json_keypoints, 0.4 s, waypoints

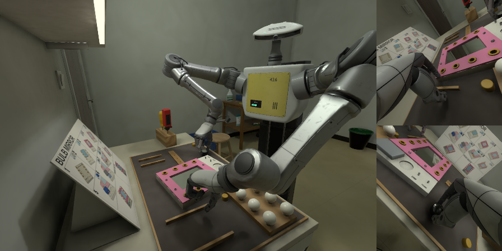R 429 -150 30, 0 0 -100, 100 2 0, 18, tips 15 27 134, 16 74 135, 7 47 77, -11 43 68. L 714 119 49, 7 -25 -97, -27 93 -26, 27, tips 14 -21 134, 16 -81 135, 7 -47 81, -11 -43 71. Base. Camera 1000 444 426, -59 -75 -29, -77 63 -5
{"right": {"points": [429.2, -149.9, 149.8, 410.1, -150.3, 29.9, 447.7, -149.4, 29.8], "thumb": [14.7, 26.7, 133.9], "index": [15.7, 74.0, 135.1], "middle": [7.2, 47.0, 77.0], "ring": [-10.9, 43.4, 68.3]}, "left": {"points": [705.8, 149.1, 164.6, 707.8, 141.1, 42.6, 720.5, 97.3, 54.8], "thumb": [13.6, -20.5, 134.1], "index": [16.1, -80.9, 135.4], "middle": [6.9, -46.8, 80.5], "ring": [-10.7, -43.4, 71.4]}, "base": [0.0, 0.0, 0.000]}

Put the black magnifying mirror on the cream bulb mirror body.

{"right": {"points": [439.3, -126.3, 191.4, 427.7, -127.3, 71.4, 450.7, -125.1, 71.4], "thumb": [15.7, 46.2, 128.9], "index": [19.0, 53.6, 129.3], "middle": [7.2, 47.0, 72.0], "ring": [-10.9, 43.9, 63.6]}, "left": {"points": [705.3, 148.8, 165.1, 707.4, 140.8, 43.1, 720.0, 97.1, 55.2], "thumb": [13.4, -20.7, 134.4], "index": [16.5, -81.7, 135.2], "middle": [6.1, -46.8, 80.4], "ring": [-10.7, -43.4, 72.2]}}
